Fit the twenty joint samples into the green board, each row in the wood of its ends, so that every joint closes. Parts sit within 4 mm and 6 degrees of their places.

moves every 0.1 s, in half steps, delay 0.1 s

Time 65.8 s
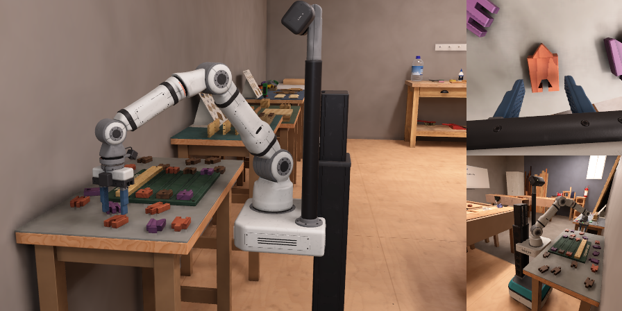C512 R416617602501600500592499461054e484523655

R500522500
R500510500
hold
hold
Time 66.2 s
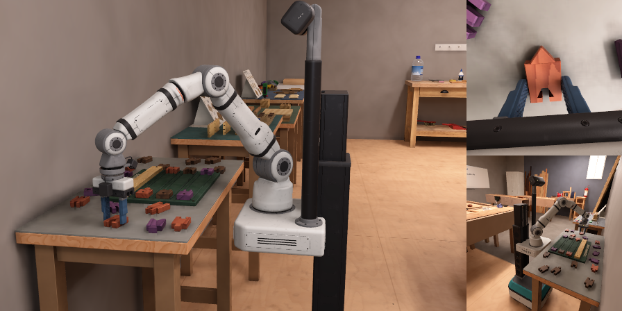C512 R416622602501600501592499461044e483524653

hold
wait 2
R500470500
R500444504
R504434527500498500500
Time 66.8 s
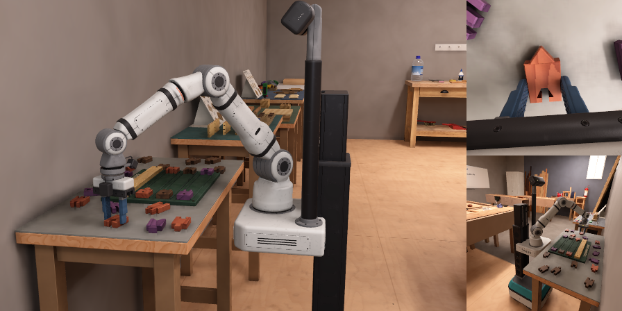C512 R416621602501600501592499461043e483524654

R509450553500496500500
R515464588500492500500
R520476613500488500500
R522486626500488500500
